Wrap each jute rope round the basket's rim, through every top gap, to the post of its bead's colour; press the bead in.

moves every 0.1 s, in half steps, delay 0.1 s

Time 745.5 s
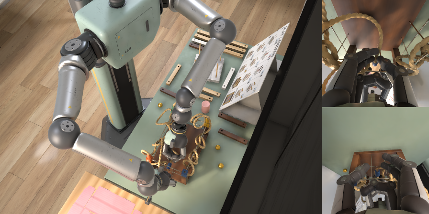C558 R481838374519588544409499541026t500477645i523524647m500521647r477479597e407738375 L489838393481590461590500457004t500512645i523499642m500491646r477522597e540740479

R507498521 L492500477
L496498491498500501500
hold
hold
hold
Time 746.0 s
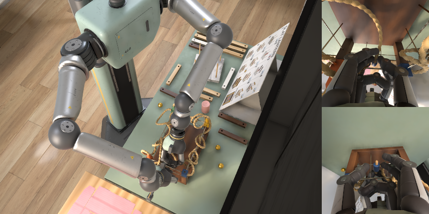C558 R483839377519588544409499541026t500477645i523524647m500521647r477479597e407738375 L487838388480589458590500457004t500512645i523499642m500491646r477522597e537743477

hold
hold
R501502513496504501500
R502506521493510502500
hold
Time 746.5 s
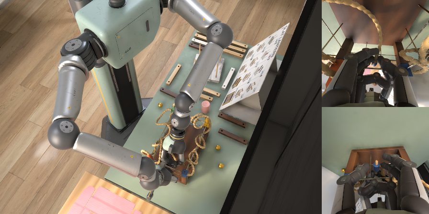C558 R483839379519589541410500543026t500477645i523524647m500521647r477479597e406739375 L487838388480589458590500457004t500512645i523499642m500491646r477522597e537743477

R500498508498504501500
hold
R499498502
hold
hold
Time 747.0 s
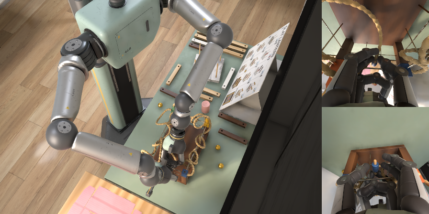C558 R483840380520590539411500545026t500477645i523524647m500521647r477479597e405739375 L488838388480589458590500457004t500512645i523499642m500491646r477522597e537743477

Rt500507500m500493499
hold
Rm500493499
Rm500493499
Rm500493499
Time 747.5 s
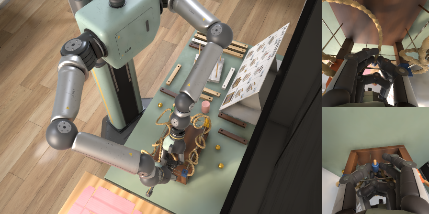C558 R483840380520590539411500545014t500483645i523524647m500514646r477479597e405739375 L487838388480589458590500457004t500512645i523499642m500491646r477522597e537743477

Rm500493499
Rt500502500m500493499
Rt500504499m500492498
Rt500505499
Rt500507498
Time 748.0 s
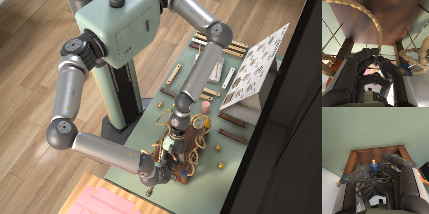C558 R483840380520590539411500545011t500482646i523524647m500511647r477479597e405739375 L487838388480589458590500457004t500512645i523499642m500491646r477522597e537743477

Rt500508497
hold
Lt500504500i500488505m500493501
Li500484505
Li500485504
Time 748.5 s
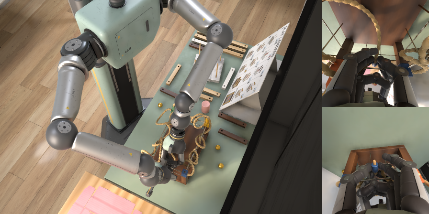C558 R483840380520590539411500545010t500484645i523524647m500511647r477479597e405739375 L487838388480589458590500457007t500514645i523494644m500489646r477522597e537743477

Li500490501m500496500
hold
Li500497500
hold
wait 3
R492498485 L503480511
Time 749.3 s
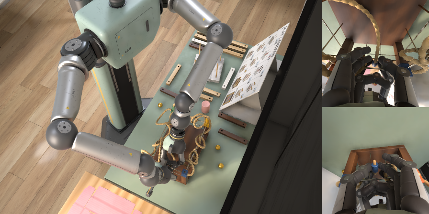C558 R483840380520590539411500545010t500484645i523524647m500511647r477479597e405739375 L487838388480589458590500457015t500516645i523481646m500484646r477522597e537743477

R485496471 L507462521
R488486470494496498500 L504446530e516458517
R490478475490492499500 L500438537500502500500
R493470479485490500500 L497428543501504498500
R496468484485490500500 L494426544502506499500
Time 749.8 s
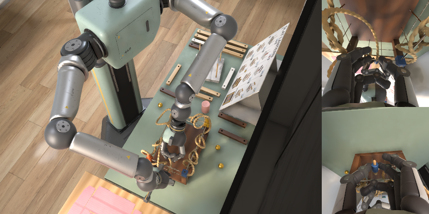C558 R481838373519591537410502543010t500484645i523524647m500511647r477479597e404737376 L488828393480589458590500456015t500516645i523481646m500484646r477522597e542734481

R498466485485490500500 L495424542
R497466482484490500500 L495424542500504500500
R500462484482488499500e499486502 L492430543500506500500
R501454488477484500500e493486502 L492442543502506501500
R511438491467478499500e498472506 L492460545502506501500
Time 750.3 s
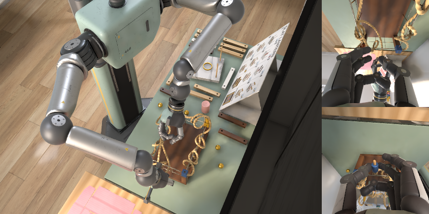C558 R480829367516595525406508533010t500484645i523524647m500511647r477479597e402731376 L487808404479589460588499452015t500516645i523481646m500484646r477522597e547722490

R519422493457472499500e504458509 L491476549502506499500
R522416496452468499500e509448513 L490482551502506499500
R522418496452468499500e508446515 L491486547502506501500
R523420498455470498500e508448517 L492490537
R524424503455470498500e510456515 L495492526500502500500
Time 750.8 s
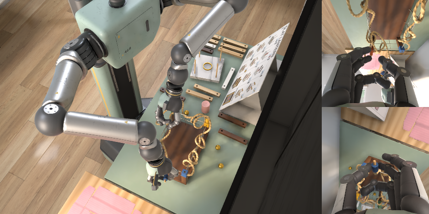C558 R485807363516598487401516499010t500484645i523524647m500511647r477479597e402717380 L484801417477590462585500447015t500516645i523481646m500484646r477522597e551716497

R525430509452468499500e512460516 L496496513
R528432512453468497500e516462517 L498498506
R530432512453468497500e517454521
R528434512455470498500e516454523
R527438516459472499500
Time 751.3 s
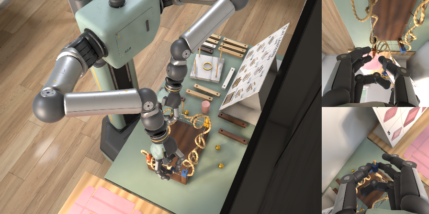C558 R492790364526586456406511467009t500484645i523524647m500511647r477479597e404708384 L484800420476590463585500447015t500516645i523481646m500484646r477522597e551715498

R525442515463476498500
R525444515469480500500
R522452517475484499500
R513470514486490498500
hold
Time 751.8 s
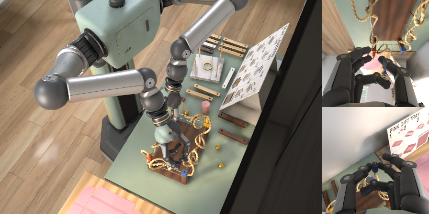C558 R499775367538569438416498446009t500484645i523524647m500511647r477479597e407699389 L484800420476590463585500447015t500516645i523481646m500484646r477522597e551715498

hold
hold
hold
R501498504
hold
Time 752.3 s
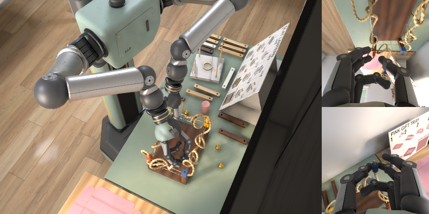C558 R499774367539567437417497445009t500484645i523524647m500511647r477479597e407699389 L484801420476590463585500447015t500516645i523481646m500484646r477522597e551715498

L501498504
hold
hold
hold
R502486499
R505474495
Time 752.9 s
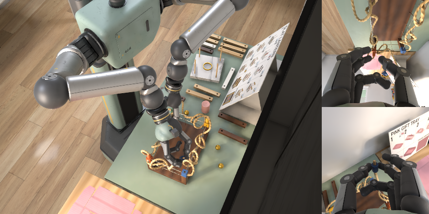C558 R499774367539567437417497445009t500484645i523524647m500511647r477479597e407699389 L484800420476590463585500447015t500516645i523481646m500484646r477522597e551715498

R507470496
R505472497
R504480501
R501492502
hold
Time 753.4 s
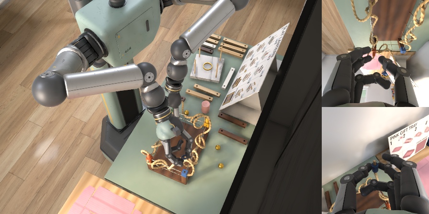C558 R501768366539568437417497445010t500484645i523524647m500511647r477479597e406698390 L484800420476590463585500447015t500516645i523481646m500484646r477522597e551715498

hold
R522512533524514503500e543488510 L477500537501502498500e497490503
R543524562551528504500e576486517 L453500572502502499500e496484505
R553528579561534504500e583486521 L447498587502500499500e495482503
R549532578559532504500e570496517 L454498577e492486500
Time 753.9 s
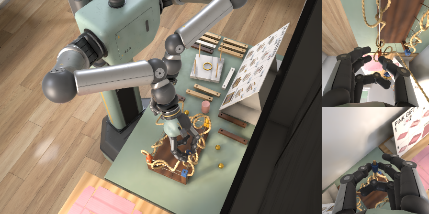C558 R507772374530582451410508457009t500484645i523524647m500511647r477479597e414696392 L478801429477590464584500446015t500516645i523481646m500484646r477522597e551713499

R535546578555530503500e559514506 L468498549
R520558578549526503500
R516564579545524502500
R512568576547526503500
R494574550553528502500
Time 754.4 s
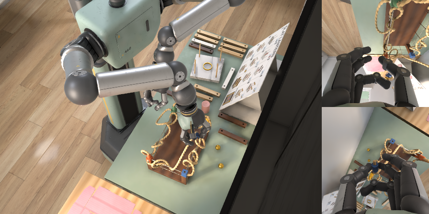C558 R514787396519597488402518489009t500484645i523524647m500511647r477479597e428700392 L472800437477591464585500447015t500516645i523481646m500484646r477522597e549711499

R473576515557530503500 L499498502
R460572489557530503500 L506498487
R454560477553530502500 L515494469
R455540475547526503500 L532490443
R461520477541522501500 L548484422498500501500
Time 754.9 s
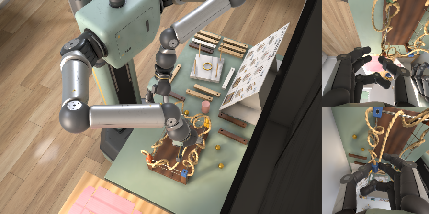C558 R506806398519593532404511525009t500484645i523524647m500511647r477479597e420721380 L475800432477591464584500446015t500516645i523481646m500484646r477522597e550711499

R463510477537520502500 L555484413
R465510478534520503500 L554486417498500501500e492506485
R477504487522512502500 L533490447
R490500497
hold
